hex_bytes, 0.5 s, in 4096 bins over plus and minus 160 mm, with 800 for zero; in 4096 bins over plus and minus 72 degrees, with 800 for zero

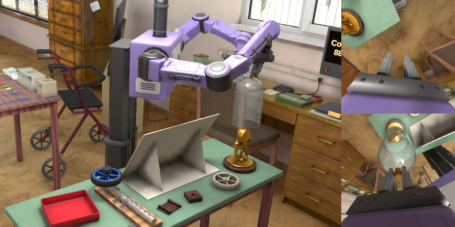R 380 439 1699, -13 95 27, -90 0 -43, 23. L 386 565 2017, 1 100 1, -5 -1 100, 32. Base. Camera 884, 2 35 94, 100 -6 0

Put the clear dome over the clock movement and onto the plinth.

8017FE813800800800FEC800800800800800800A7D800800800
